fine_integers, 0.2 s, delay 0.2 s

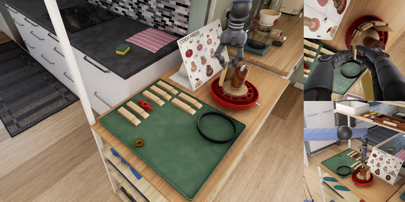R 789 -444 208, -4 -3 -100, -74 -67 5, 5, tips 0 -14 176, 15 12 178, -15 14 177. Base. Camera 295 296 736, 61 -38 -69, -53 -85 -1
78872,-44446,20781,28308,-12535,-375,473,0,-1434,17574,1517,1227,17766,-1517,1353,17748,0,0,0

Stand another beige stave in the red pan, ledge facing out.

79035,-45215,19921,28401,-12352,-311,0,0,-149,17017,1517,282,17372,-1517,374,17369,1,4,3
